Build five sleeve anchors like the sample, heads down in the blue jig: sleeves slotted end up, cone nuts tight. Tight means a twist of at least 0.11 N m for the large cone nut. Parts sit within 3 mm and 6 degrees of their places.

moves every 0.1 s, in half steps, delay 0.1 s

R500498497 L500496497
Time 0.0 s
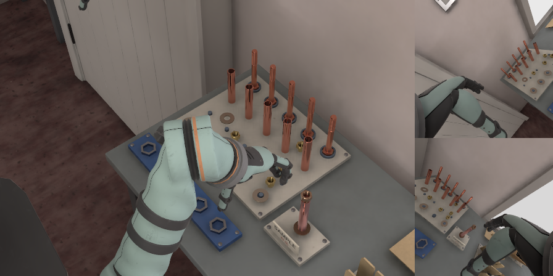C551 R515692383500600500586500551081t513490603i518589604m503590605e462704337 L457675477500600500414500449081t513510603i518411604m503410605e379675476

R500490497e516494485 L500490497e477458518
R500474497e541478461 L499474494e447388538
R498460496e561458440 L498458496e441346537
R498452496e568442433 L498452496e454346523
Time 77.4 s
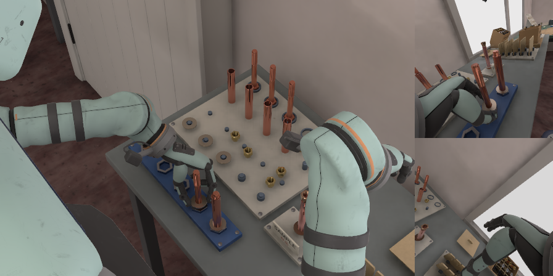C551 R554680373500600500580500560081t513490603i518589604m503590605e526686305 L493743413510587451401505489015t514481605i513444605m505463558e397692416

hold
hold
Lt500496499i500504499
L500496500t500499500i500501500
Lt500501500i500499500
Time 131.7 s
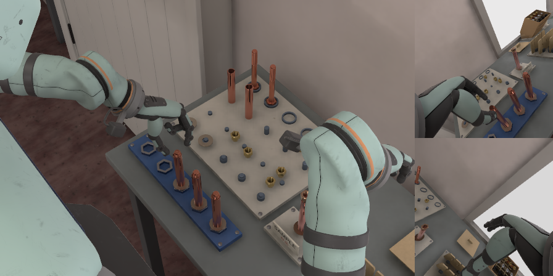C551 R554680373500600500580500560081t513490603i518589604m503590605e526686305 L484716424516596478411505455017t513481604i513441606m506462560e383672435

hold
Lt500501500i500498500m500500501
Lt500507501i501491501m499500508
Lt500518502i501481501m498489529
Lt500525500i505477500m499465541
Lt500523497i505481498m500453535
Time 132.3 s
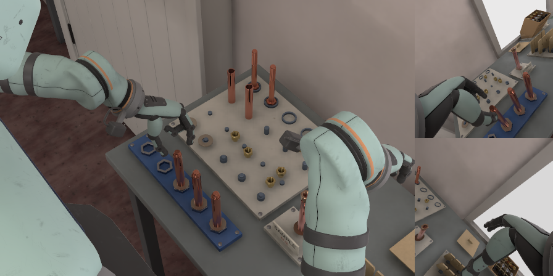C551 R554680373500600500580500560081t513490603i518589604m503590605e526686305 L484716424516596478411505455026t513487606i514432607m505464571e383672435

Lt500515497i506487497m501459517
Lm502473503
Lm501487499
hold
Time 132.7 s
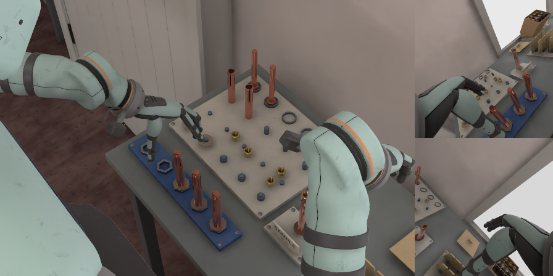C551 R554680373500600500580500560081t513490603i518589604m503590605e526686305 L484716424516596478411505455081t513510603i519415606m505417606e383672435

hold
L503486501t500496501i500499500m500501500
L509476509t500489501i500505500m500507500
L526470527504504500500t500484501i500511500m500512500
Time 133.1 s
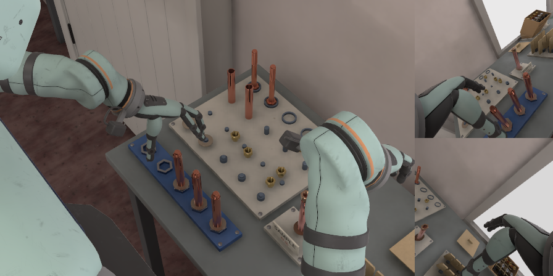C551 R554680373500600500580500560081t513490603i518589604m503590605e526686305 L484715425516596478411505455081t513510603i520414605m505411605e383671435

L544468546507508501500t500486500m500512500
L558472562509510500500t500488500i500510499m500512500
L564478570509510500500t500488500i500511500m500512500
L567484570510510501500t500486500i500512500m500512500
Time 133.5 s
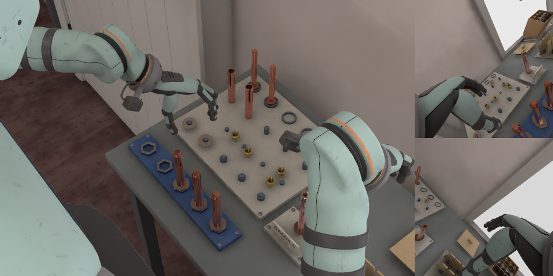C551 R554680373500600500580500560081t513490603i518589604m503590605e527686305 L493710434515597481408506460057t513494604i520425605m505424605e392667443

L567488570512512500500t500488500i500512500m500512500
L565494571511512499500t500496500i500507500m500511500
L565496571511510499500t500498500i500505500m500505500
L567500570511510499500t500501500i500501500m500502500
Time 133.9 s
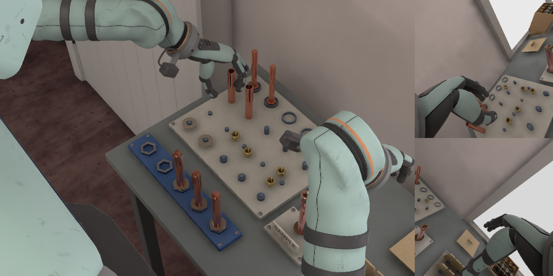C551 R554680373500600500580500560081t513490603i518589604m503590605e526686305 L508708451513598487405508469030t513481605i520439605m505438605e407663449

L567504570511510499500t500496499i500502499m500501499
L564508570511510499500t500499500i500502500m500502500
L558514562511510499500t500498500m500501500
L542518546508506498500t500495499i500503500m500503500
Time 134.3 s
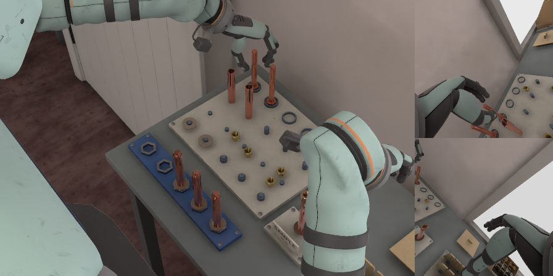C551 R554680373500600500580500560081t513490603i518589604m503590605e526686305 L523710467512599493403510477026t513479604i520441605m505441605e424661450

L524522526t500499500i500499500m500501500
L510518510i500501500
L503512501i500499500
hold
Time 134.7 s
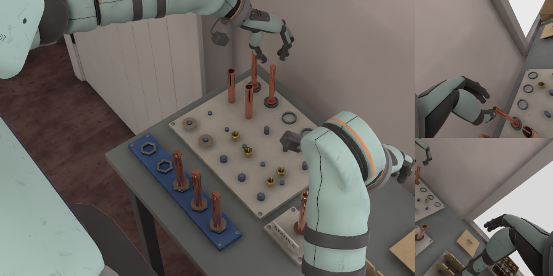C551 R554680373500600500580500560081t513490603i518589604m503590605e526686305 L530714475513599495403512481022t513477604i520442605m505443605e434661447

L498500497t500501500
hold
hold
L500506496
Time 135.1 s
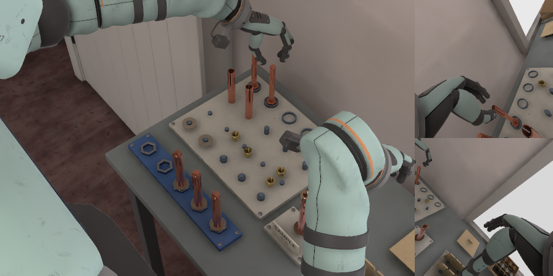C551 R554680373500600500580500560081t513490603i518589604m503590605e526686305 L530715475513599496403512480024t513479604i520442605m505443605e434662447

L500520496
L499532498
L499538498
L498530497
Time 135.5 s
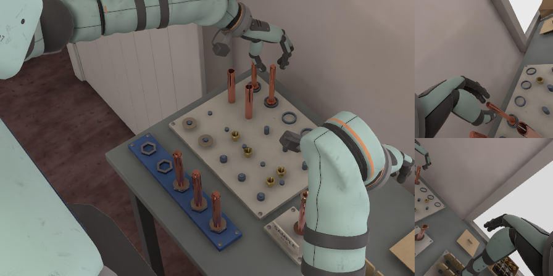C551 R554680373500600500580500560081t513490603i518589604m503590605e526686305 L530721475513599495403512480024t513479604i520442605m505443605e436664445

L498518497
hold
hold
hold
